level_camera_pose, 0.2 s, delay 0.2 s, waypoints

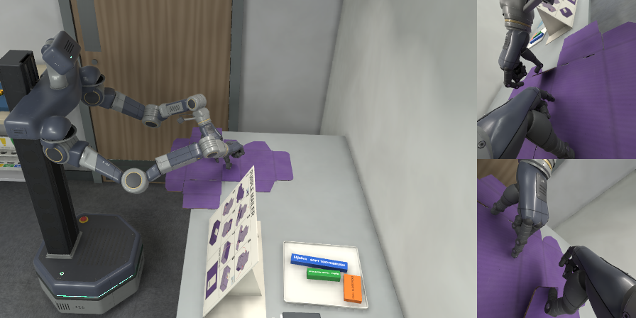R 29 1148 1527, 33 93 14, 40 -28 87, 30, tips 16 16 107, 16 78 107, 6 44 74, -10 40 66, -21 39 60. L -79 1188 1626, 5 100 2, -59 1 81, 71, tips 15 13 123, 15 -103 124, 6 -43 75, -10 -40 66, -21 -39 59. Base. Camera 2001, 2 60 80, 100 -4 0
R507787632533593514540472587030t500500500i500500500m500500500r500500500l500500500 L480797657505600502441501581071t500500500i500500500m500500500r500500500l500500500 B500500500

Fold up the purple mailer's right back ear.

R507786631533593514540472587030t500500499l500500499 L480799657505600503441500581057t502492502i501512503
